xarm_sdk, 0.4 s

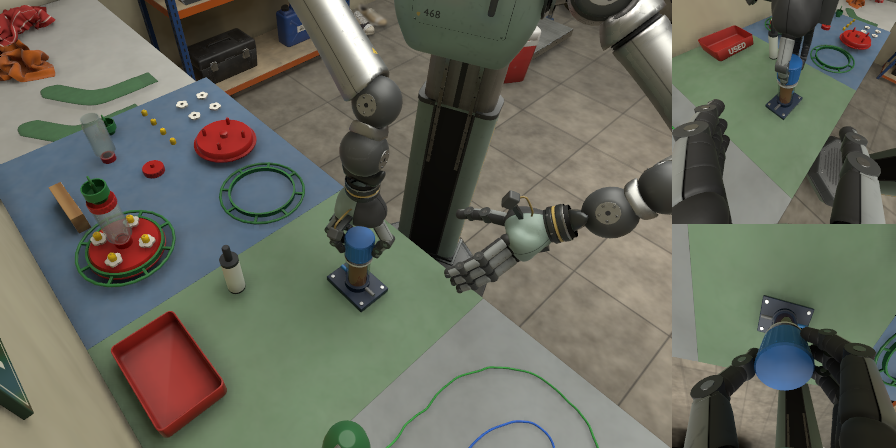R 556 -13 147, -1 1 -100, -5 -100 -1, 51, tips 0 -34 145, 23 27 146, 0 35 147, -23 26 146. L 521 167 206, 19 -80 -58, -97 -24 1, 126, tips 0 76 145, 23 -74 147, 0 -74 147, -23 -74 147. Base. Camera 1077 196 862, -58 -29 -76, -45 89 0
right.set_servo_cartesian([556.2, -12.8, 147.3, -179.6, 0.6, -3.0])
right.set_gripper_position(347)
right.move_thumb(0.0, -34.4, 144.9)
right.move_index(23.0, 27.1, 146.1)
right.move_middle(0.0, 34.7, 146.8)
right.move_ring(-23.0, 26.4, 146.0)
left.set_servo_cartesian([521.2, 166.7, 205.9, 179.2, -54.8, -75.7])
left.set_gripper_position(850)
left.move_thumb(0.0, 75.7, 144.9)
left.move_index(23.0, -74.1, 146.5)
left.move_middle(0.0, -74.1, 146.5)
left.move_ring(-23.0, -74.1, 146.5)
base.move(0.0, 0.0, 0.0)

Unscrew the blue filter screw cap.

right.set_servo_cartesian([555.6, -13.1, 147.8, -179.0, 0.3, 39.9])
right.set_gripper_position(245)
right.move_thumb(0.0, -16.7, 140.8)
right.move_index(23.0, 21.6, 145.1)
right.move_middle(0.0, 20.6, 144.9)
right.move_ring(-23.0, 21.2, 145.0)
left.set_servo_cartesian([520.8, 166.4, 206.0, 179.2, -54.8, -75.8])
